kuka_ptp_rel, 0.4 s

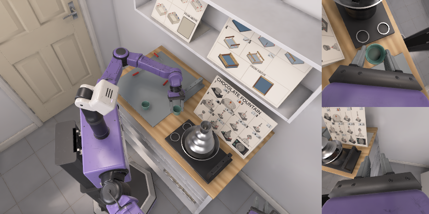R joints 111 65 64 65 135 66 -88, 660 -404 255, 55 64 -53, 76 -65 0, 31. L joints 83 71 92 111 94 81 -84, 457 204 127, -5 -57 -82, -100 7 1, 52. Torso joints 778. Base. Camera 200 -490 1325, 12 52 -85, 98 -22 0

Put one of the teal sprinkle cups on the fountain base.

R: PTP_REL {A1 0.12, A2 0.12, A3 -0.03, A4 0.34, A5 -0.11, A6 -0.20, A7 0.22}
L: PTP_REL {A1 -3.02, A2 -7.70, A3 -0.29, A4 -5.05, A5 -2.59, A6 -7.04, A7 9.53}
L: GRIP(42.1)
